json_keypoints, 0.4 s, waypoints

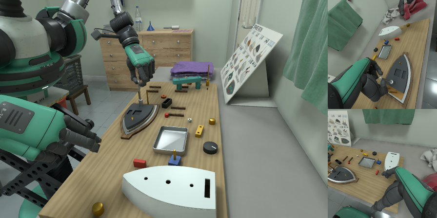R 418 -289 153, -17 57 -80, 98 2 -20, 96, tips 15 -9 124, 23 102 126, 7 103 125, -10 40 66, -21 39 60. L 447 44 124, 0 0 -100, -76 65 0, 5, tips 18 -32 106, 18 -62 107, 6 -43 74, -10 -40 66, -21 -39 59. Base. Camera 669 -533 364, -21 85 -48, 98 21 -4
{"right": {"points": [438.3, -357.8, 248.9, 361.0, -290.2, 164.0, 474.7, -288.2, 141.2], "thumb": [15.0, -9.1, 124.0], "index": [23.5, 101.6, 125.7], "middle": [6.5, 102.9, 125.5], "ring": [-9.6, 39.9, 66.0], "little": [-21.0, 38.8, 59.7]}, "left": {"points": [446.9, 44.0, 244.4, 437.1, 52.6, 124.4, 456.0, 36.2, 124.3], "thumb": [17.9, -32.4, 106.4], "index": [17.9, -61.6, 107.5], "middle": [6.2, -43.2, 73.8], "ring": [-10.0, -40.2, 65.9], "little": [-21.5, -38.8, 59.4]}, "base": [0.0, 0.0, 0.000]}

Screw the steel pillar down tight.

{"right": {"points": [438.7, -356.4, 250.1, 361.4, -288.8, 165.1, 475.1, -286.9, 142.4], "thumb": [15.0, -9.2, 124.2], "index": [23.6, 103.5, 125.7], "middle": [6.5, 103.1, 125.5], "ring": [-9.7, 40.9, 65.4], "little": [-20.8, 38.8, 59.7]}, "left": {"points": [446.6, 46.2, 244.4, 433.4, 48.4, 124.4, 458.9, 44.3, 124.3], "thumb": [18.0, -32.0, 105.9], "index": [17.9, -61.3, 107.4], "middle": [6.4, -43.4, 73.8], "ring": [-10.0, -40.2, 65.8], "little": [-21.0, -38.8, 59.3]}, "base": [0.3, -0.7, -0.001]}
